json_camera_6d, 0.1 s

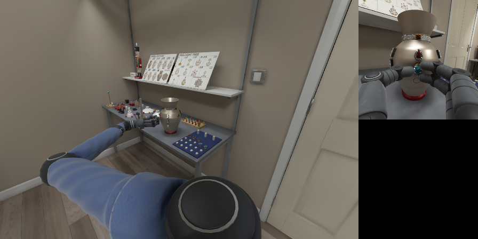R -159 -6 1062, 96 -22 20, 27 38 -88, 10, tips 0 -20 159, 15 13 161, -15 13 160. Base. Head -72 22. Camera 1283, 0 -92 -39
{"arm": {"position": [-0.159, -0.006, 1.062], "rotation": [-0.120, -0.898, -0.423, 0.270, 0.381, -0.884], "gripper": 0.010, "thumb": [0.000, -0.020, 0.159], "index": [0.015, 0.013, 0.161], "middle": [-0.015, 0.013, 0.160]}, "base": [0.000, 0.000, 0.000], "head": [-1.259, 0.390]}

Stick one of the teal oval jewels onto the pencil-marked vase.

{"arm": {"position": [-0.151, -0.008, 1.063], "rotation": [-0.120, -0.898, -0.424, 0.272, 0.381, -0.884], "gripper": 0.000, "thumb": [0.000, -0.016, 0.157], "index": [0.015, 0.009, 0.159], "middle": [-0.015, 0.010, 0.159]}, "base": [0.000, 0.000, 0.000], "head": [-1.258, 0.390]}
